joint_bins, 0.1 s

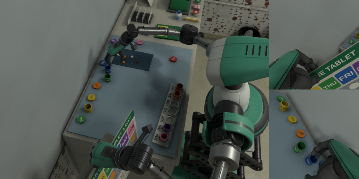R joints 89 45 -65 78 78 -66 -2, 670 -210 99, -2 0 -100, 86 51 -2, 50, tips 15 14 124, 23 80 125, 6 79 125, -10 40 66, -21 39 60. L joints 135 82 -79 89 96 -88 -2, 494 461 365, 14 -2 -99, -97 20 -14, 0, tips 14 -39 124, 24 -53 125, 6 -53 125, -10 -43 56, -22 -42 51. Torso joints 168. Base. Camera 335 755 1172, 13 -59 -79, -97 -25 2

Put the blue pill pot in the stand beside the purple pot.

131 118 125 112 124 131 131 133 128 128 128 128 128 128 128 128 128 128 128 128 128 128 128 128 128 128 128 128 128 128 0 128 128 128 128 128 128 128 128 128 128 128 128 128 128 128 128 128 128 128
